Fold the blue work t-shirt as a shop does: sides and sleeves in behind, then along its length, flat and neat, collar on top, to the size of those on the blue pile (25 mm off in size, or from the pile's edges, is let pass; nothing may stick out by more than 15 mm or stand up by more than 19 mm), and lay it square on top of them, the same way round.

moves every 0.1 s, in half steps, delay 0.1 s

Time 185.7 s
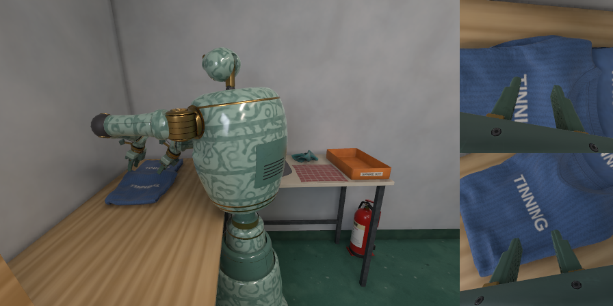C518 R402609519441576526531491595042e490578549 L360609536458588522531491595043e377534455

B500500451
B500500466
B500500483
hold
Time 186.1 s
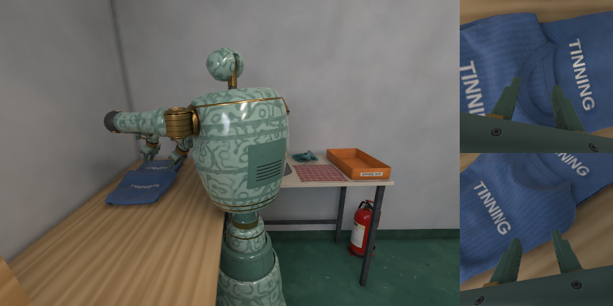C518 R411609534445576534544491589042e503578551 L372609557461588527544492589043e377534475

hold
hold
hold
R497500508500494500500 L490500503501494502500
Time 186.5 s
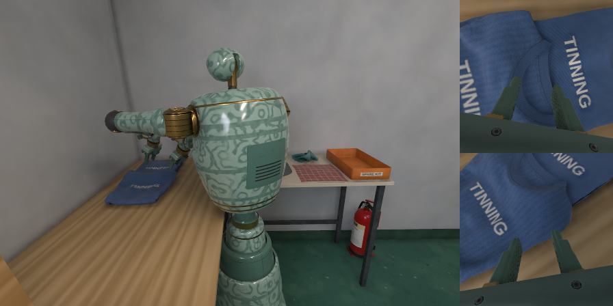C518 R412609534446576535545491589042e504578551 L372609558462588528545491589043e377534476

R492502520500488500500 L477502503502488504500
R484504539498480501500 L459504507501480506500
R478504551496474500500 L445504507501472506500
R476504556496470500500 L439504508502468508500
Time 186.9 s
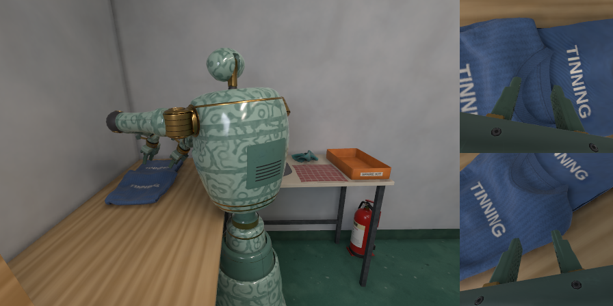C518 R410609538443576530538491592042e505576555 L368609559457587525538492592043e378534477

R476502556498468501500 L437504509503468510500
R476502556498468501500 L437504509503468510500
R477502554496468502500 L440504510502468508500
R482502545496476502500 L453502508502474508500
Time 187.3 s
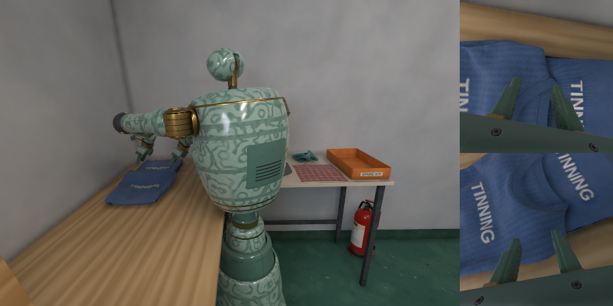C518 R405611550438577516516493598042e508570563 L355611561448584516516492598043e382537484

R488500530498484501500 L469502504501484506500
R495500513500492500500 L485500501502492504500
R499498503 L496498500
hold
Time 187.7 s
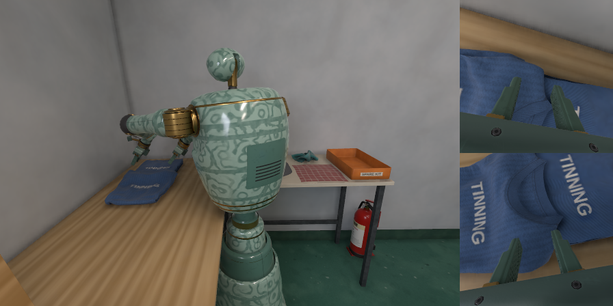C518 R402611557436577506503495600042e509567565 L347611562443582509503491600043e385540489

hold
R495526512499500503500 L493526508496500500500
R489554523496498504503 L485554519494500501500
R486568529494498505500 L484570526492500502500
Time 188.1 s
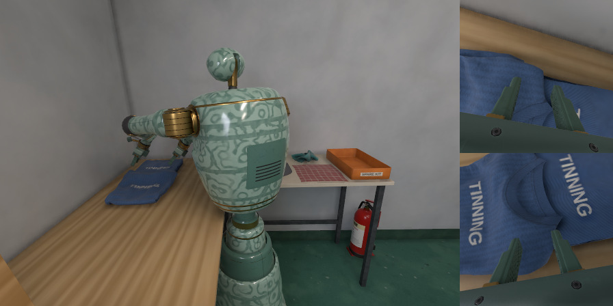C518 R401615558435576506503495600042e509567565 L346615563443582507503493600043e386541490

R487562529496500506500 L484562526494500501500
R493540517 L491538513
L499514503
hold
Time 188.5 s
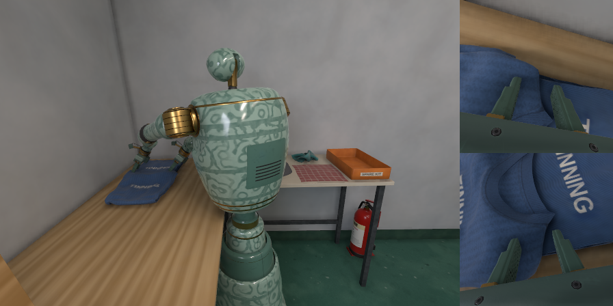C518 R399625563433574504503498600045e507572561 L344625568443582504502496600043e399554501

L500500500
hold
hold
hold
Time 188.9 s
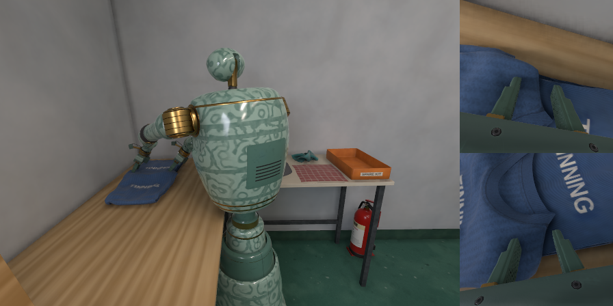C518 R399625563433574504503498600045e507572561 L344625568443582505503496600043e400554502

R499510498498500501500 L501510497501500506500
R498522496 L501522497500500513500
R497528495497500499500 L503530496502500517500
R500532496497500499500 L503532496503500516500
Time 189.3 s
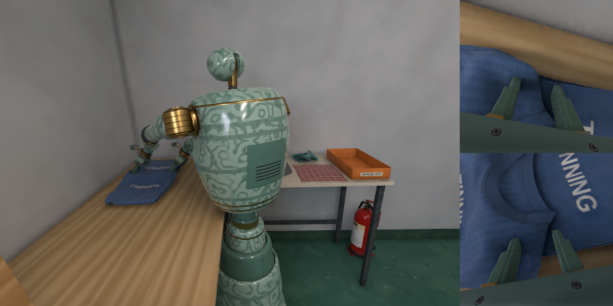C518 R399627563432574503503499600044e507572560 L344627567437578505503496600043e401555502

R498532496 L501534497
L501536497
hold
hold
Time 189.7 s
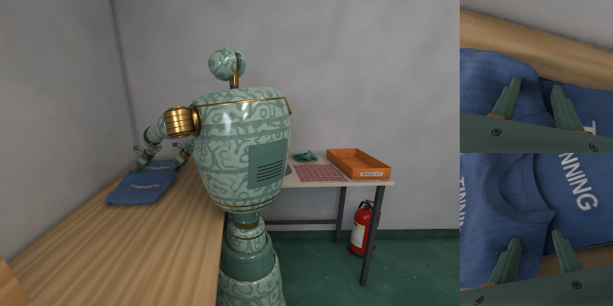C518 R399627562431572501503502600044e507573559 L344627567431572505504496600043e402557502

hold
L501536502504500494500
L501532502
R497514504 L499518503
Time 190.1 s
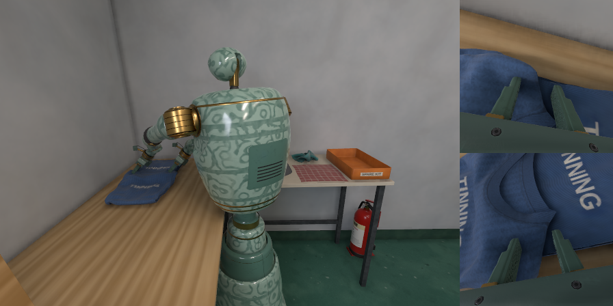C518 R399627562431572501503502600044e507573559 L344627566431572504503497600043e402557502

R497500504 L500500504
R497496504 L502496504
hold
hold
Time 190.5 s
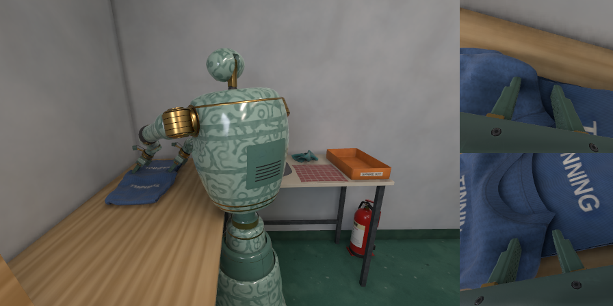C518 R398627562433574501503501600045e507573560 L344627567433574505503496600043e399555500

L500498500
hold
hold
hold
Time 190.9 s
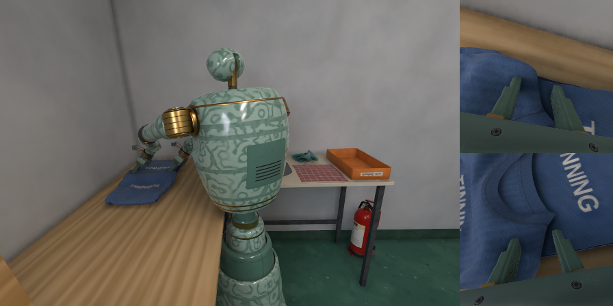C518 R398627562433574502503500600045e507572560 L344626567433574506503495600043e398554500

R500502500 L500502500
hold
hold
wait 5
R500502500500500500493 L499502498497500499495
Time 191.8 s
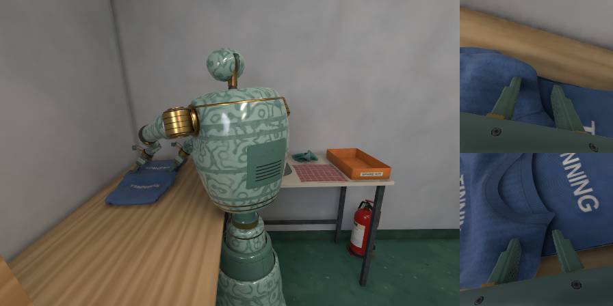C518 R398627562433574502503500600045e506572560 L344627567433574506503495600043e399555500

R500504500500500500486 L501502497497500499489
R501504497 L501502497
R500504496502500499480 L501502497500500500493
L501502497
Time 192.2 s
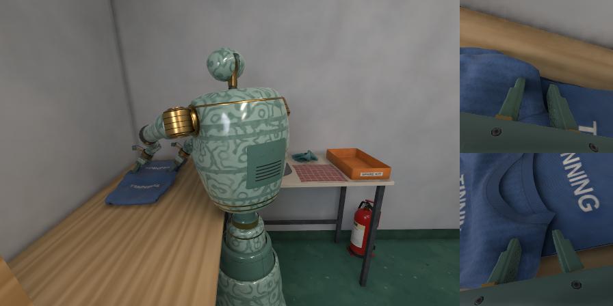C518 R398627562433574502503500600044e506572560 L344627567433574505503496600025e399555501

R501502497500500500488 L501500497500500500494
R501500497 L500502496
R500500496500500500492 L500502496500500500492
L500500496
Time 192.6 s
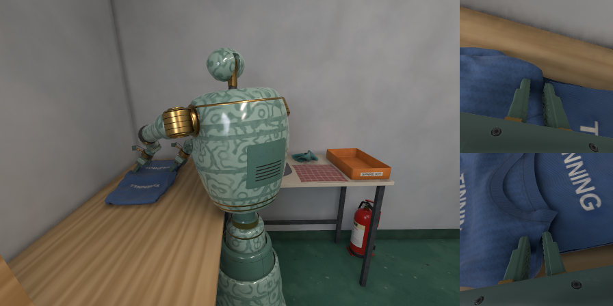C518 R398627561433574502503500600011e507572559 L344627566433574505503496600011e398555500

R500500496500500500495 L500500496500500500495
R500500496500500500495 L500500496500500500495
L500500496500500500495
R500500496
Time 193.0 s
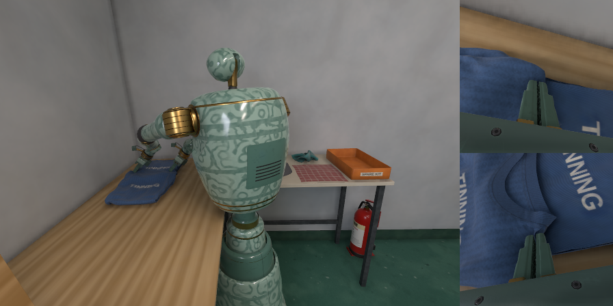C518 R398627561433574502503500600003e507573559 L344627565433574505503496600000e397554499

R500500496 L500500496
R500502496
R500502496 L500502496
hold
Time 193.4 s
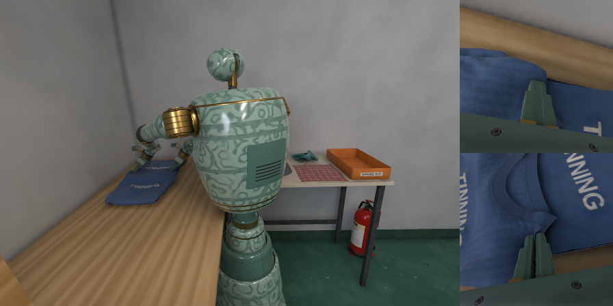C518 R398628560433574502503500600003e506573559 L344627565433574505503496600000e396554499

hold
L502490499496498502510
L505482502494498505526
L507484505492500506500
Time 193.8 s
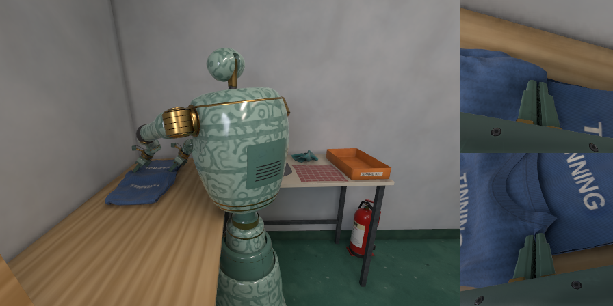C518 R398628560433574502503500600003e507573559 L344626565432573503503498600018e397553499

L507492505490500507518
L505498506490500507500
L506502508492500506500
L504510507495500503500
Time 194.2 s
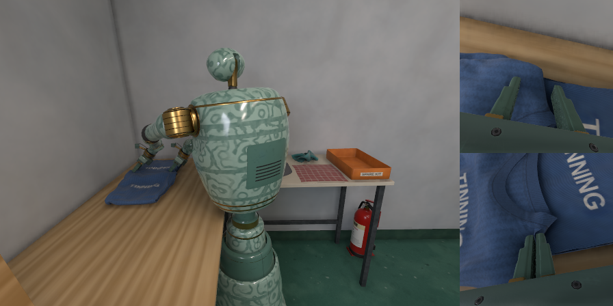C518 R398628560433574502503500600003e507573559 L345625566429570499503504600044e401554503

L500518504
L500516500
hold
hold
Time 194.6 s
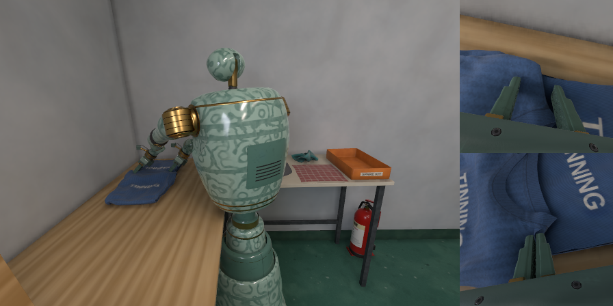C518 R398628560433574502503500600003e506573559 L345627567428569498503506600044e409559506

R499500498
hold
L501502497
L501504497
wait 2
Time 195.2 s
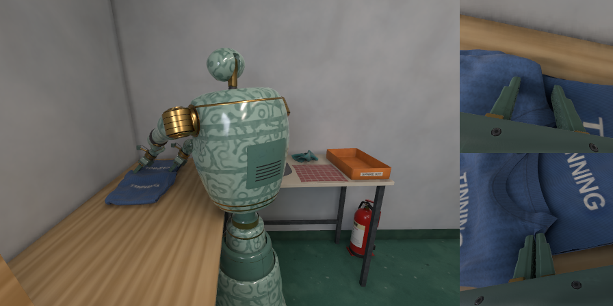C518 R398628560433574502503500600003e506573559 L345627567428569498503506600044e408559506

L501504497500500500494
hold
L501504497500500500491
hold
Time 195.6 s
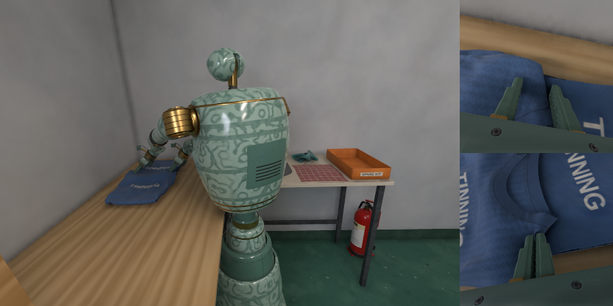C518 R398628560433574502503500600003e506573559 L345627567428569498503506600038e408559506

L499506498499500498494
L501506497
L501506497501500497493
hold
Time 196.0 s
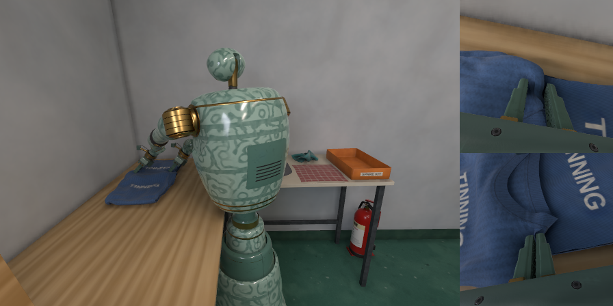C518 R398628560433574502503500600003e506573559 L345627566427569497503507600024e408559506

L501506497502502499493
L501508497
L501508497501500497494
L501508497501500497494
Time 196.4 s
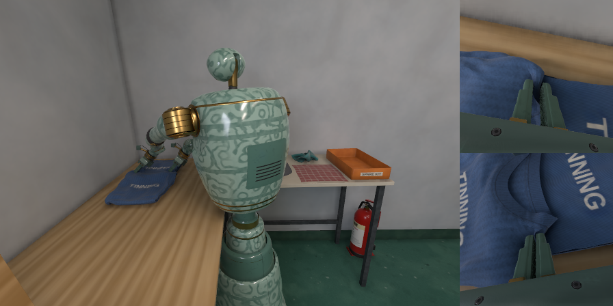C518 R398627560433574502503500600003e506573559 L345627566427569498503506600012e405558505

hold
hold
L500508496
hold
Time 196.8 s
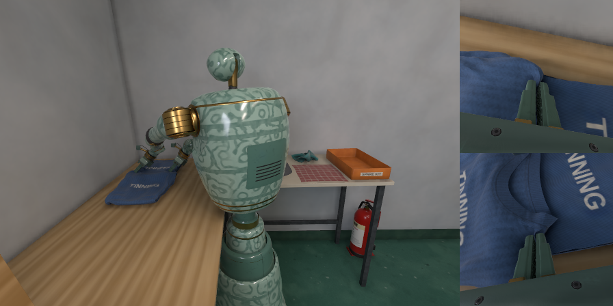C518 R398627560433574502503500600003e506573559 L345627566427569498503506600005e405557504

L501510493
hold
hold
hold
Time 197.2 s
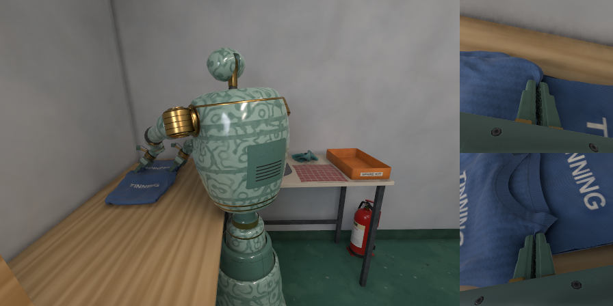C518 R398627560433574502503500600003e506573559 L345627566427569499504505600004e404557504

R499492498499500498500 L501500493
R499482494497500499500 L501488488
R497466486493500499500 L499468485500498496500
R499452480491500500500 L499448480
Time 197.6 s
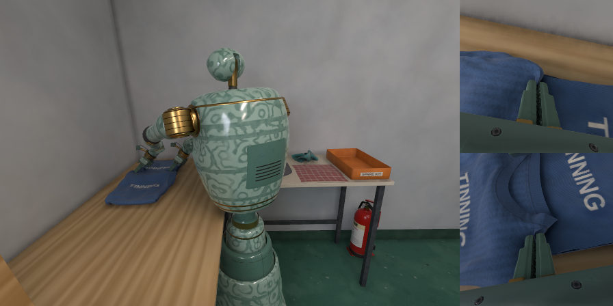C518 R398626559433574501503501600003e506572560 L346627565428569498503506600003e401555502

R499438471494500501500 L501432470501500497500
R499430462 L500426460501500497500
R498426452 L500424451498500496500
R498426447497500499500 L501426448
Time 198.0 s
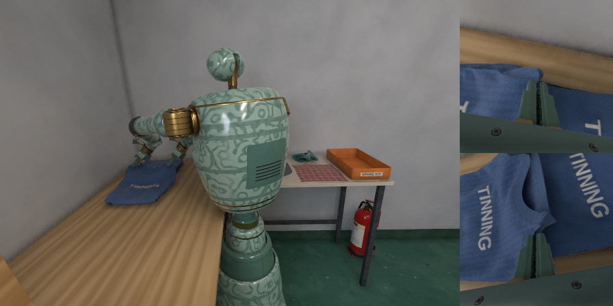C518 R398614554433574498503506600003e507569562 L345614559429570499503505600003e389542494

R499430445 L501430444
R499430440 L500432442498498496500
R499434438 L499432440
R499436440 L501434439e477444440
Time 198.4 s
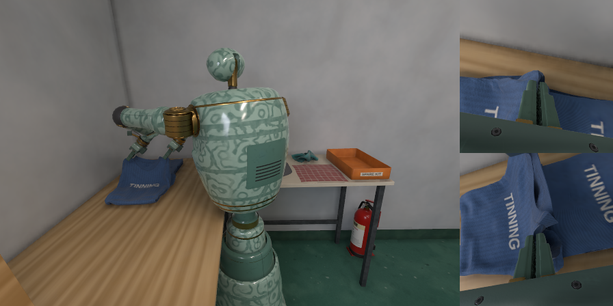C518 R398599543433574497503507600003e504563563 L345600548430571498503506600003e381529482

R499438438498500501500 L500438437498500496500e481448438
R499440436 L499438436
R499442434 L500440433498500496500
R499446434 L500444433
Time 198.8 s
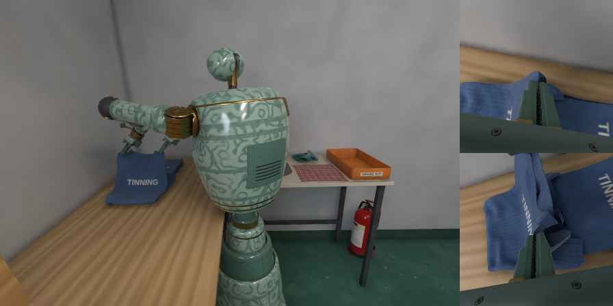C518 R397586530433574497503508600003e499558562 L345586535431573497504507600003e376518469

R499452440497498499500 L501452439498498496500
R498460447 L500460446
R499472462e480490483 L500472460
R501482475 L500482473
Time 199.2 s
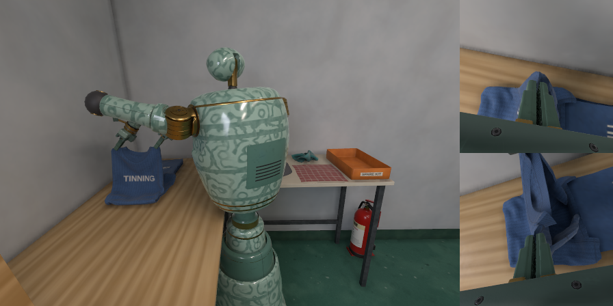C518 R397576518433574495503509600003e493552558 L344576522433574496503508600003e374513455

R500492487 L500490487
hold
hold
hold
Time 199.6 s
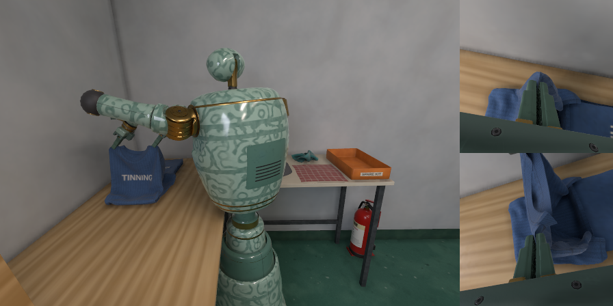C518 R397574514433574495503509600003e491551556 L344574519433574496503508600003e374512451

hold
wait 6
R503498501 L501498502
R504498503500502500500 L502498504 B500500502
R504498504 L504498507500502500500 B500500503
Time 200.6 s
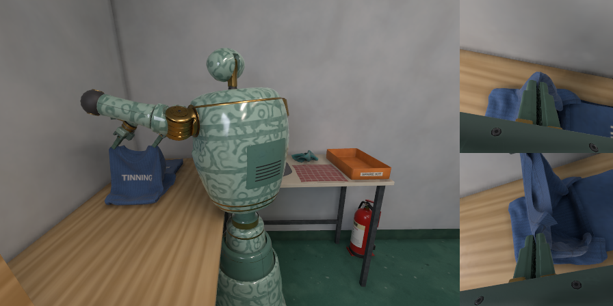C518 R397574514433574495503509600003e492551556 L344574519433574496503508600003e374512451

R504500507500502500500 L505500511 B500500505
R505500511500502500500 L505500515500504500500 B500500506
R506498513500504500500 L507498519 B500500508
R509498513500504500500 L508498521500504500500 B500500509
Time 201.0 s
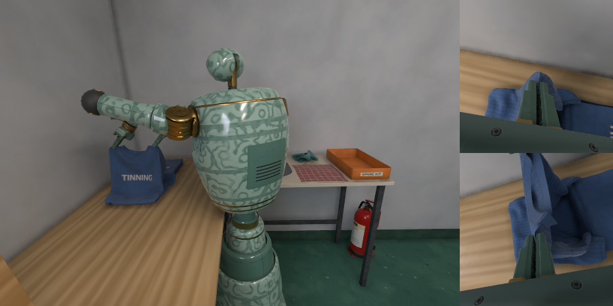C518 R397574515433574495503509600003e491551557 L344574519433574496503508600003e375512451

R510498515500504500500 L510498524500504500500 B500500511
R511500517500504500500 L510498529500506500500 B500500513
R511500522500506500500 L511498530500506500500 B500500514
R512498523500506500500 L511498532500506500500 B500500515
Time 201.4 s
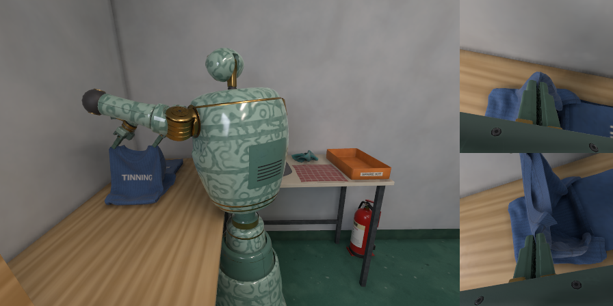C518 R397574515433574495503509600003e490551559 L344574519433574496503508600003e375511451

R512498525500508500500 L513498536500506500500 B500500516
R513498527500508500500 L515498539501508502500 B500500517
R514500529500508500500 L516498541501508502500 B500500518
R515500530500508500500 L515498544500508500500 B500500520
